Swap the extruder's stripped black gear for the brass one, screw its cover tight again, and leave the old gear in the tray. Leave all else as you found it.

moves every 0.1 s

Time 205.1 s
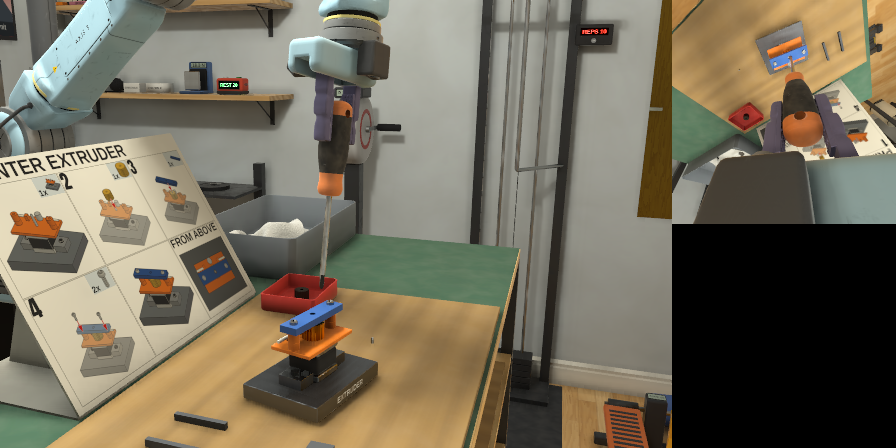C513 R502517424492598480447479418031e439461481

R517522527496456510500
R518522527496456512500
R518523527496458513500
R518524527496458514500
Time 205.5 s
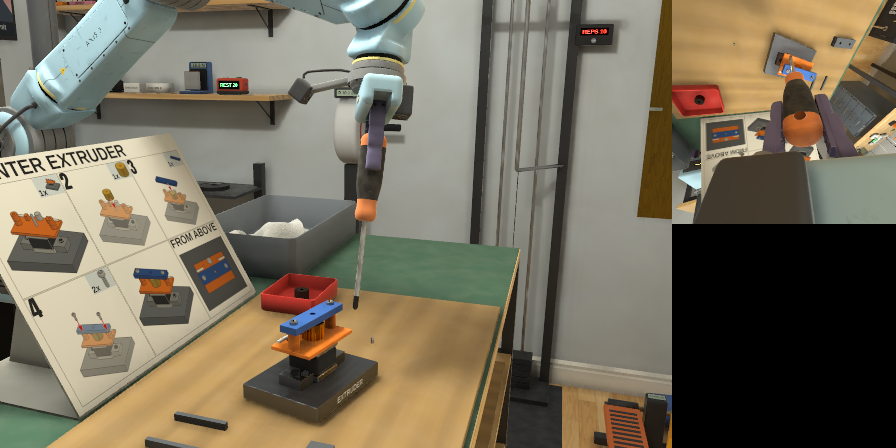C513 R509526435492595471506471405031e442461487

R518522527496458515500
R518522527495459516500
R517522525495461516500
R515521522496465514500
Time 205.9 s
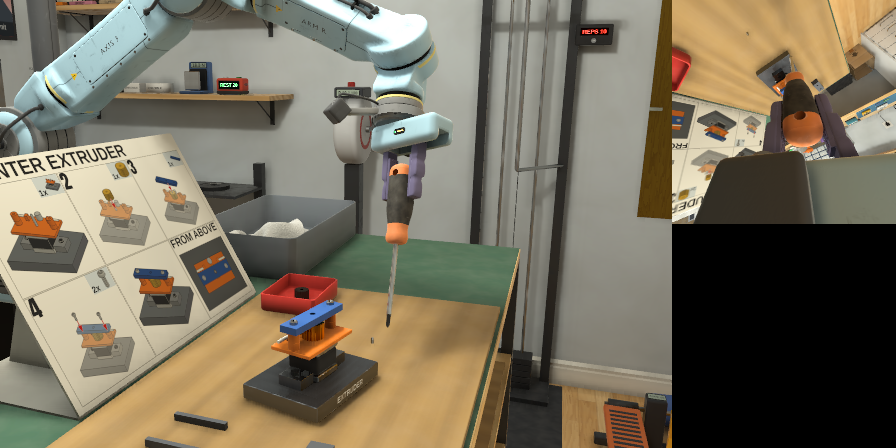C513 R518537448492590458574476436031e448465494

R512523514497471511500
R509527507498477509500
R505524499499487505500
R502518496500496502500
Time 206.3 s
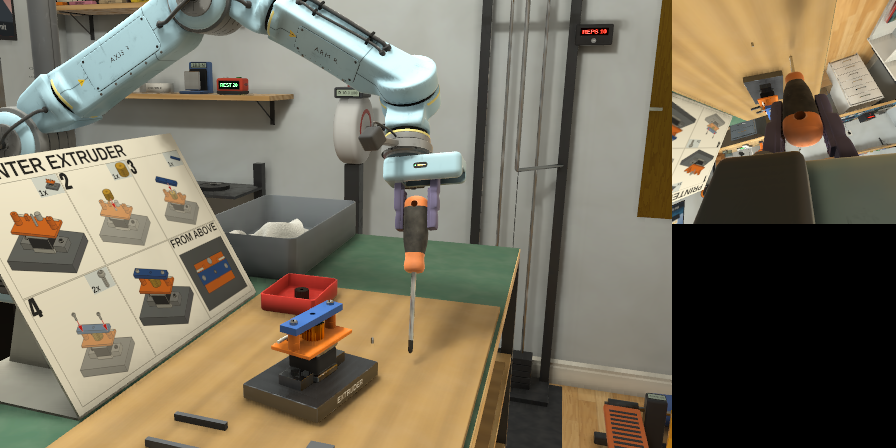C513 R522548452496588452593487467031e452470495

R503514501502499499500
R506514510504499498500
R508517519508499497500
R511523523511499496500
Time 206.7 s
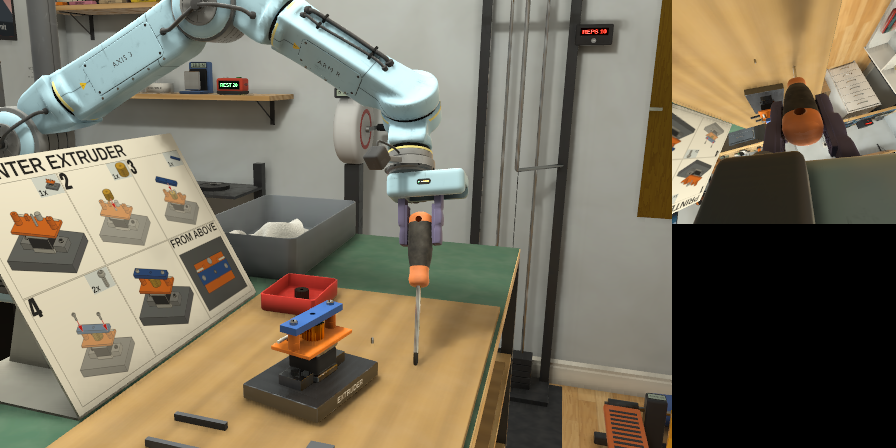C513 R524554456498590456594486468031e453473494

R512527524513499496500
R513532525515499496500
R512536522515499496500
R511536518515499495500
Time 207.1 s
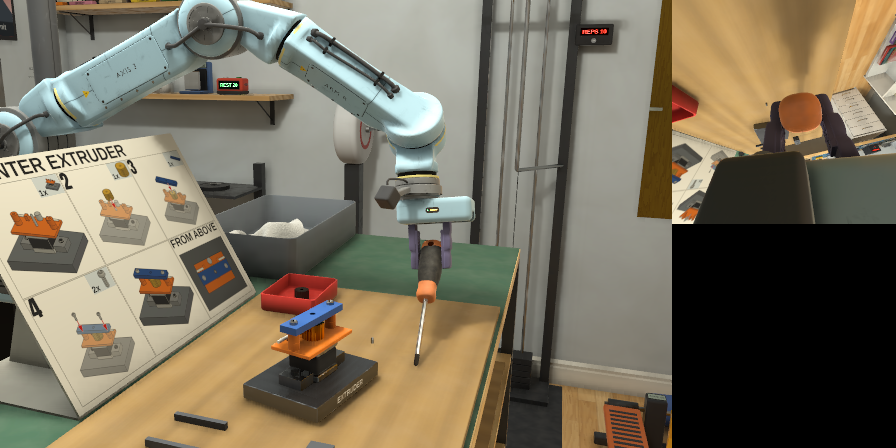C513 R530567466504596472594487468032e456479491

R510535515514499495500
R508531510512499496500
R505526507511499496500
R504521504509499497500
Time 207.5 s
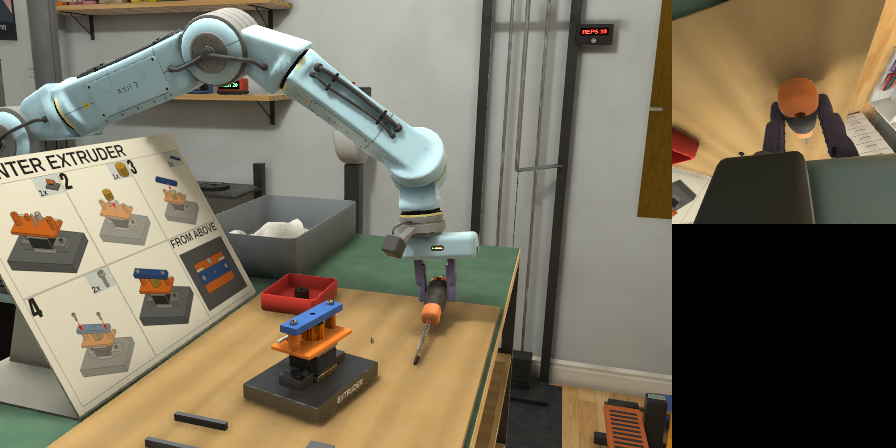C513 R533580471510599488594486468032e458488485

R503515502507500498500
R502510501505500498500
hold
R500502500502500500500
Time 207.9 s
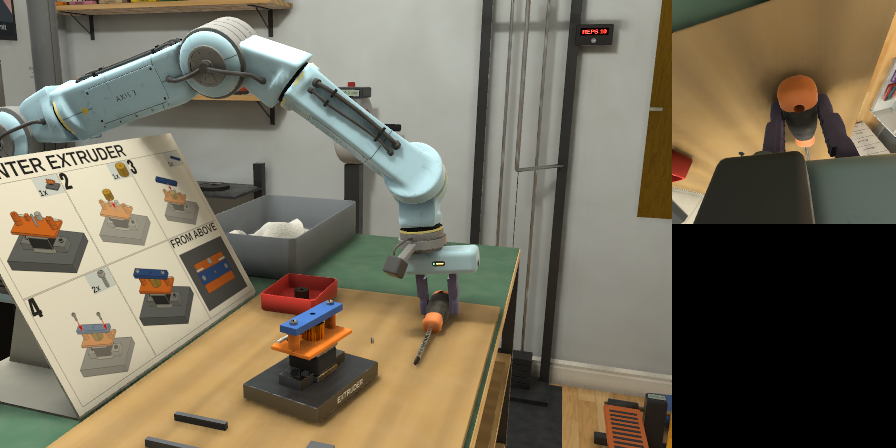C513 R534584471513599494594486468031e458491482

R500502500
hold
R500500500500500500500
hold
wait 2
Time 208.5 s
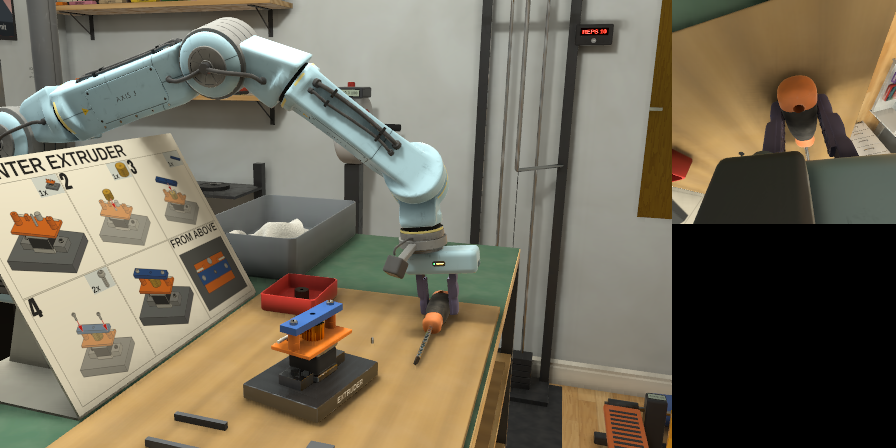C513 R534584471512599494594486467031e458491482

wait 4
R500500500500500500515
hold
hold
hold
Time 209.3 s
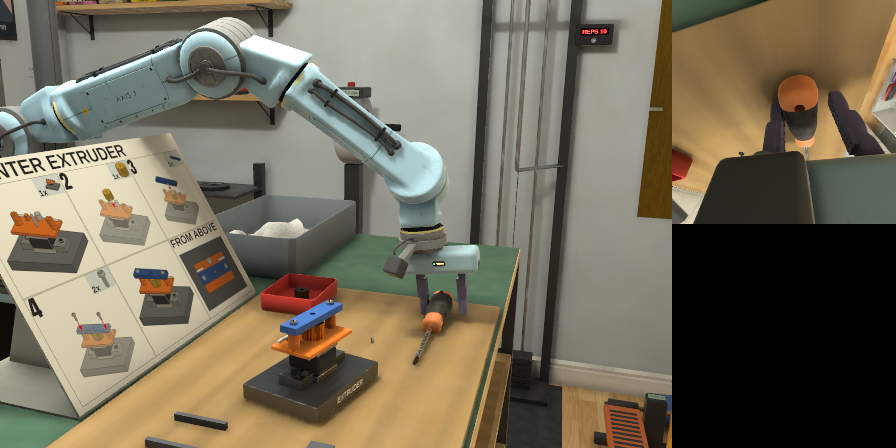C513 R534584471512599494594486467046e458491482

hold
hold
R498495501501500500500
R497488502
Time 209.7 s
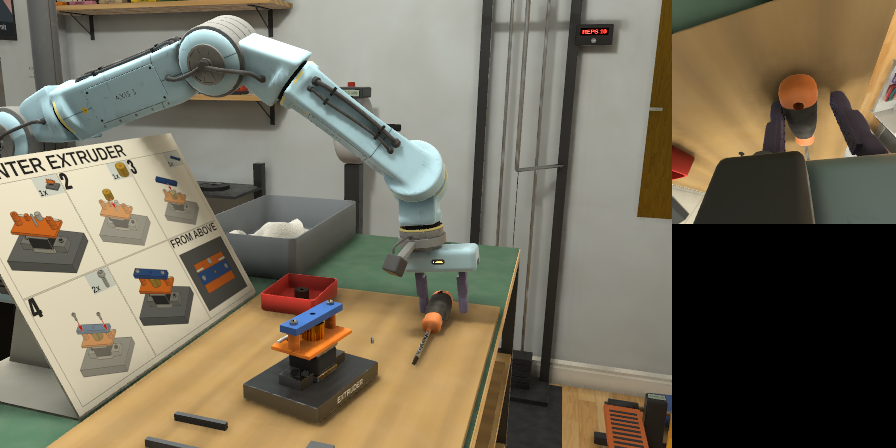C513 R534582472512599495594487467046e458490482

R496476501501500500500
R496466501501500500508
R492459502
R489456503500500500511
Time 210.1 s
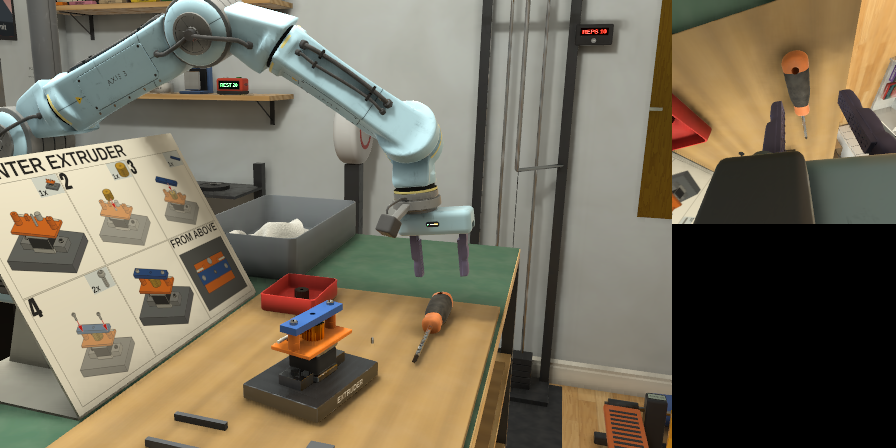C513 R531570472512599496594487467054e453480482

R489459504
R490464503
R493475502
R496484501
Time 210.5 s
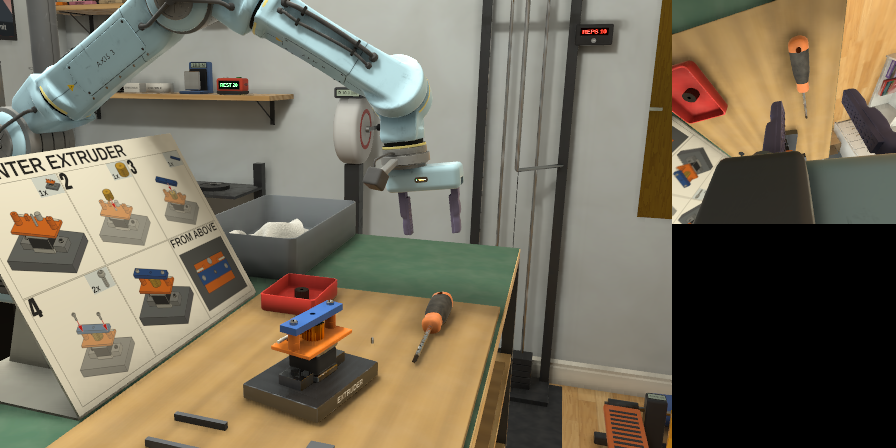C513 R527553474513599496593487467058e447469484

R498492501
R499498500500500500503
hold
hold
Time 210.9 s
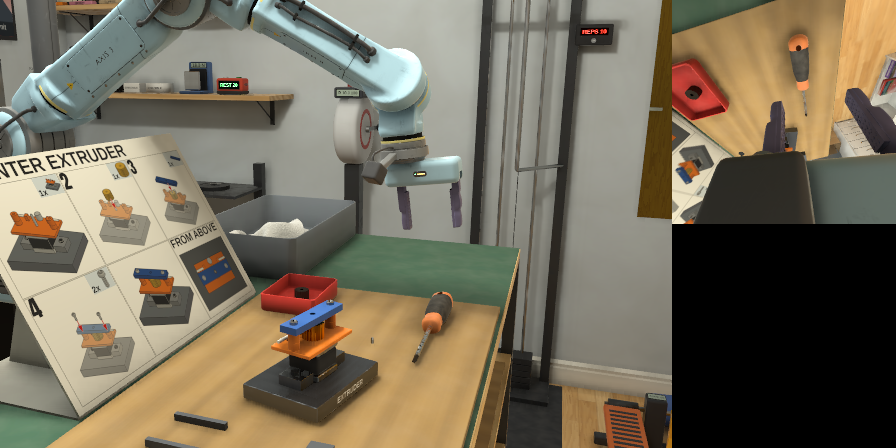C513 R527552474513599496593487467061e446467484

hold
hold
hold
hold
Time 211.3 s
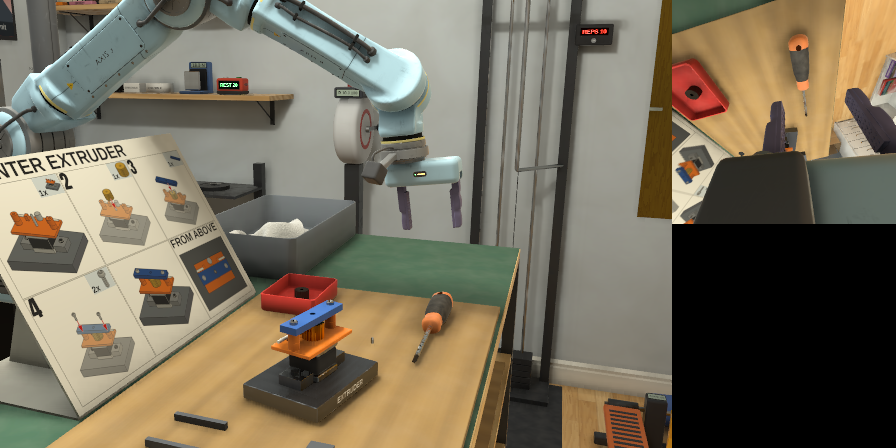C513 R527552474513599496593487467061e446467484

hold
hold
hold
hold
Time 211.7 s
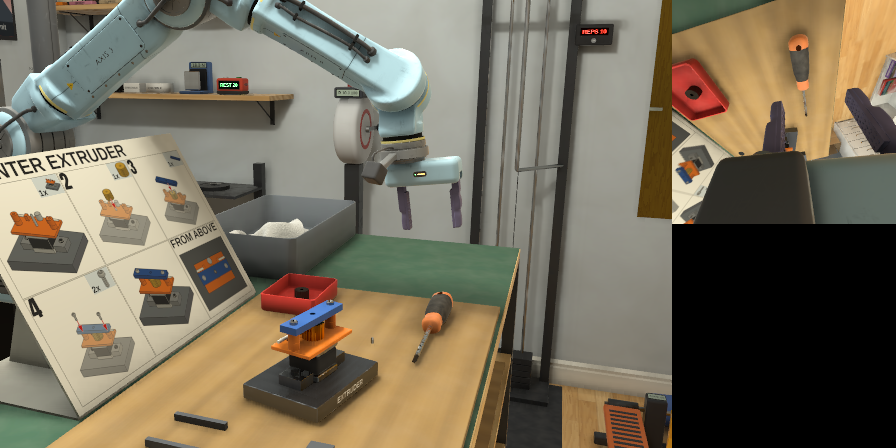C513 R527552474513599496593487467061e446467484

done
